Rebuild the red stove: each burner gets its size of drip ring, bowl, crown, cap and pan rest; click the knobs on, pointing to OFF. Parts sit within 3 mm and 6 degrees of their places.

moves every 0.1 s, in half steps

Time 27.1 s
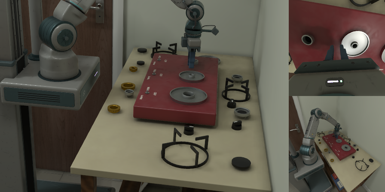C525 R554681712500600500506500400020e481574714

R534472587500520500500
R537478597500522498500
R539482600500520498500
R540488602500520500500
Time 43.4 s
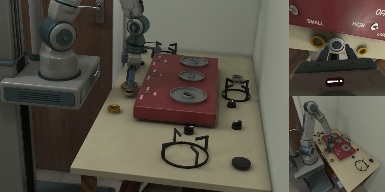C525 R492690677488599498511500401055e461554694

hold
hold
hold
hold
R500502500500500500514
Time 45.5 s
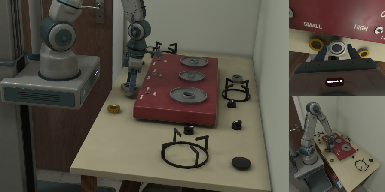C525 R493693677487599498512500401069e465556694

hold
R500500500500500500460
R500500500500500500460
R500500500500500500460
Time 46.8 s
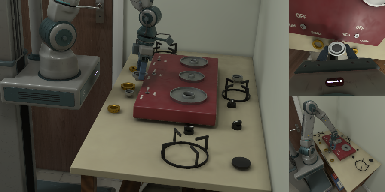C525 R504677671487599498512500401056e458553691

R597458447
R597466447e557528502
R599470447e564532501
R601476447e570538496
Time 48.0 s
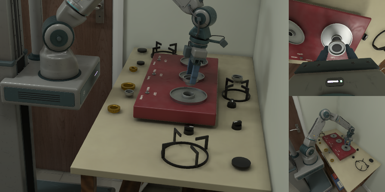C525 R547671649487599498512500401056e488570686

hold
hold
R498512500
R498526500
R498540500
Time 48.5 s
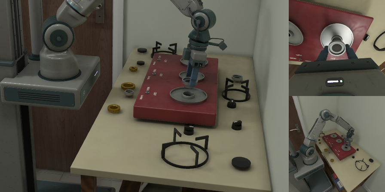C525 R547675649487599498512500401056e488571686

R498544498
R496540498
R498530500
R500522502
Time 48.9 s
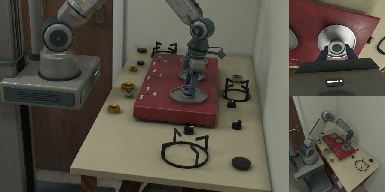C525 R547682649487599498512500401056e491574686

R500520500
hold
hold
R500504500500500500513
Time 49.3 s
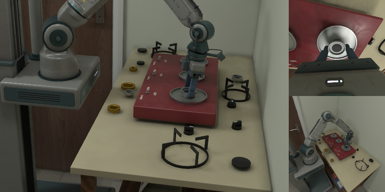C525 R547684649487599498512500401056e493575686

hold
hold
hold
R500496498
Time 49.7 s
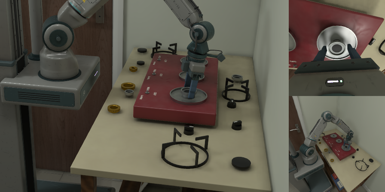C525 R547685649487599498512500401069e493575686

R500484498e495496507
R496468502
R474462517
R447464528
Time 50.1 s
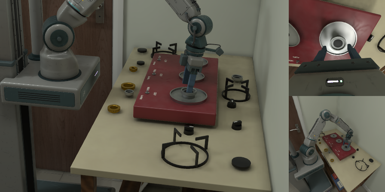C525 R543679651487599498512500401069e489572687

R420474541
R405486551
R400498555
R397504554500500500482
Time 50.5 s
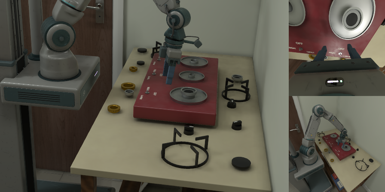C525 R524676661488599498512500401069e474561690

R399508553e429462514
R399514553
R401522555
R405530551
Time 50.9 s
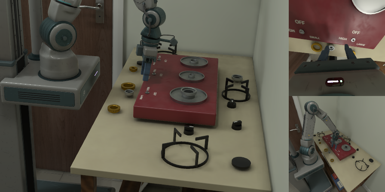C525 R503680671488599498512500401051e460554692

R416540543
R436550535
R462550520
R485540508
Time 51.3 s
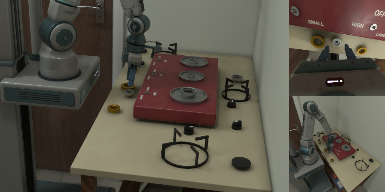C525 R492690677487599498512499401051e459554694

R496524500
hold
R500502500
hold
hold
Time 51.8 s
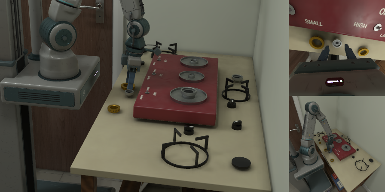C525 R492692677487599498512500401051e462555694

R500514498
R500530498
R500540498
R500538500
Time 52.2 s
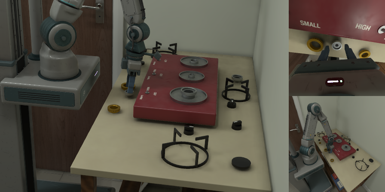C525 R492697677487599498512500401051e468558694

R498524500
R500510500
hold
hold
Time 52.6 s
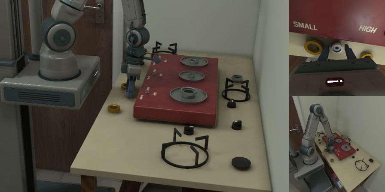C525 R492700677487599498512500401051e472560694

R500500500500502500460
R500500500500500500460
R500500500500500500460
R500500500500500500490
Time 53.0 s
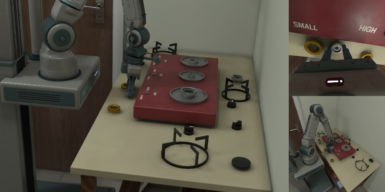C525 R492700677487599498511500401035e472560694

R500496500500500500490
R500484500500500500490
R502466500
R508442501
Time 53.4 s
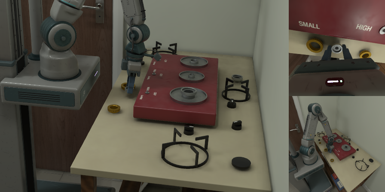C525 R492695677487599498511500401035e468558694

R519424506
R539414510e432472500
R560412515
R579420519
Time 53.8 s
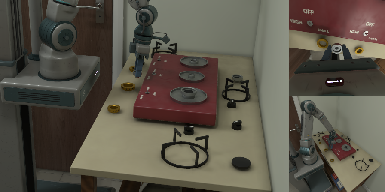C525 R501678680487599498511500401035e455552694

R589434522
R599448525
R606460528
R608470530
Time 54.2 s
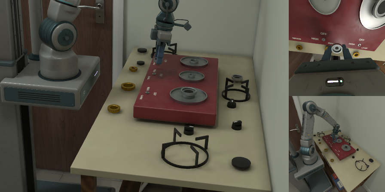C525 R521667685487599498511499401035e459554697

R610478530
R612488530e572546534
R610498528e574554532
R602508527e571556526
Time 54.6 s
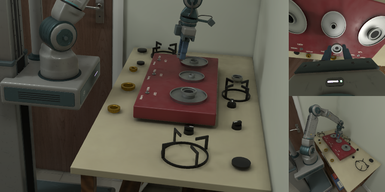C525 R544665692487599498512500401035e473563704

R587516523
R558526514
R527532507
R508522501
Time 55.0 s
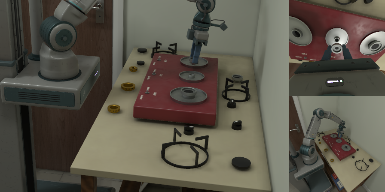C525 R554671695487599498512500401035e484572706

hold
hold
R498500500
hold
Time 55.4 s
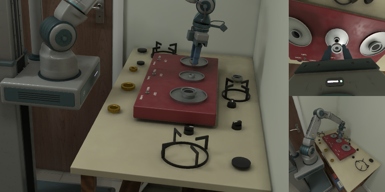C525 R554671695487599498512500401035e484573706

R500500500
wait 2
R498512500
R498526500
R496540498
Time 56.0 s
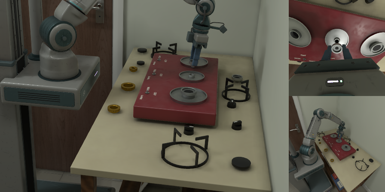C525 R554674695487599498512500401035e485573707

R496544498
R496540498
R498530500
R498522500
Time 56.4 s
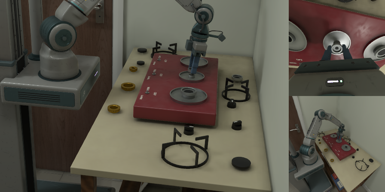C525 R553682695487599498511500401035e488576707

R500520500
R500512500
R500504500
hold
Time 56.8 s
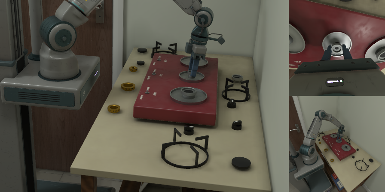C525 R553684695487599498511500401035e489577707

hold
R500502500500500500512
hold
hold
hold
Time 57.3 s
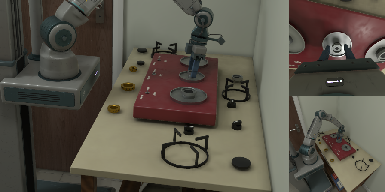C525 R553684695487599498511500401047e489577707

R500492500
R500478500
R513468507502500498500
R534468518501500492500e497500508
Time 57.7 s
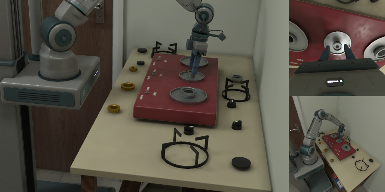C525 R555680696489599499511500401047e487576707

R560478534501500488515
R582492545500500484500
R594502552502500482500
R598510551504500481500
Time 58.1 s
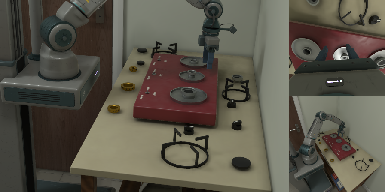C525 R572678705500600500512500401062e491581710

R598514553504500479500
R599518553502502480500
R597522554502500480500
R596524552502500480500
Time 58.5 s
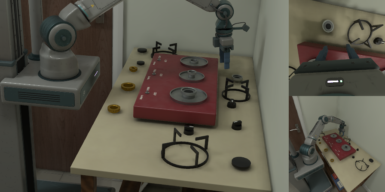C525 R591682717513599501511500401062e500594712

R590528546502500480500
R579532542502500482500
R558534532502500486500
R532534517
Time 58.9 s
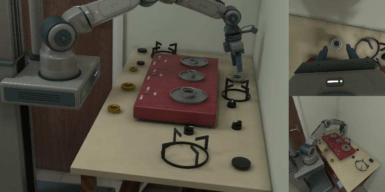C525 R605689724523597502511500401062e507608713

R513526507502500496500
R504514502
R500504500
hold
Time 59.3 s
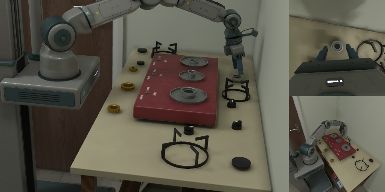C525 R606691725524597503511500401062e508611713

hold
R500500500
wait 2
R500514500
R500528498e501516508
R500538498
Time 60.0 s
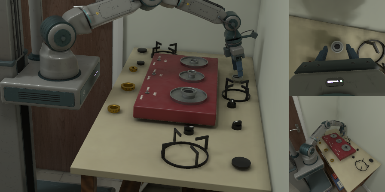C525 R606694725524597503511500401062e508613713

R500538500
R500524500
R500512500
R500502500
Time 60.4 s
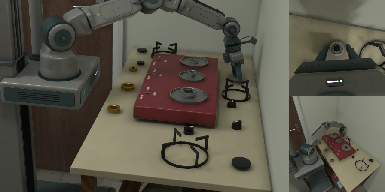C525 R606700725524597503511500401062e509616714

hold
R500498498500500498460
R500498500500500498460
R500500500500500500460
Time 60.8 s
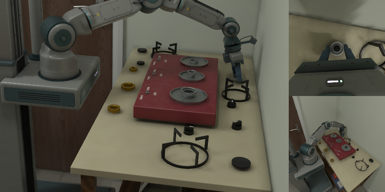C525 R606699725525597503511500401046e508615714

R500502500500500502490
R500498498500500500490
R500486500500500500490
R498472500
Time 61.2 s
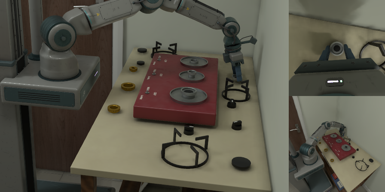C525 R606699725525597503511500401046e508615714

R490452501
R478438504
R455430511
R435432515
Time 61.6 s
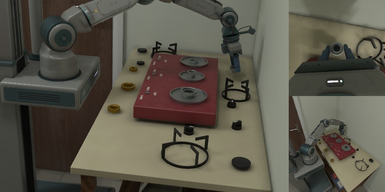C525 R602688726525597503511500401046e504604716

R422436521
R416444521
R412450520
R410454520e424426521
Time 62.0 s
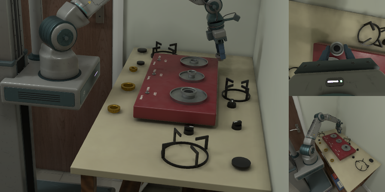C525 R585676730525597503511500401046e489585720

R408458522
R408464524
R416474521
R427486516
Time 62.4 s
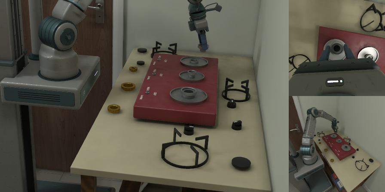C525 R566668734525597503511500401046e474572722

R453504511
R479518506
R494518501
hold
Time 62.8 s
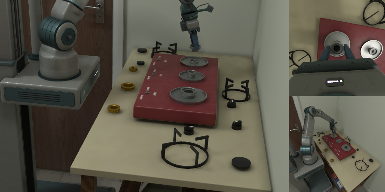C525 R560671735524597503511500401046e470570723

hold
hold
R500500502
hold
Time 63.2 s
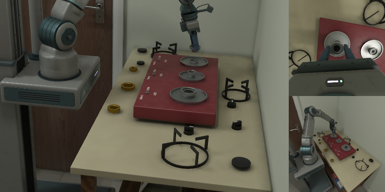C525 R560671735525597503511500401046e470570722

R500500500
hold
R500502500
R500512500
R500524500
R500538500
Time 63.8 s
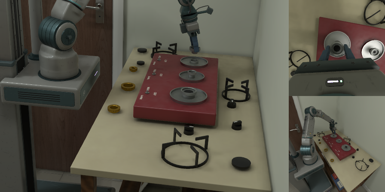C525 R560673736525597503511500401046e471571723

R500544500
R500540500
R500530500
R498524500
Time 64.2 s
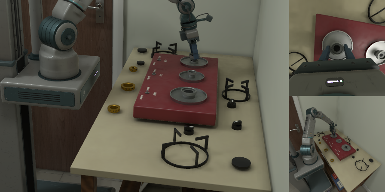C525 R560681736525597503511500401046e474574724

R498520500
R500512500
hold
hold
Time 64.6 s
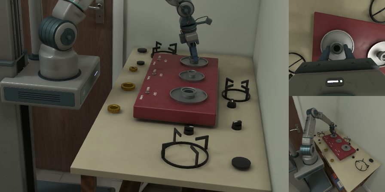C525 R560684736525597503511500401046e475575725

R500502500500500500512
hold
hold
hold
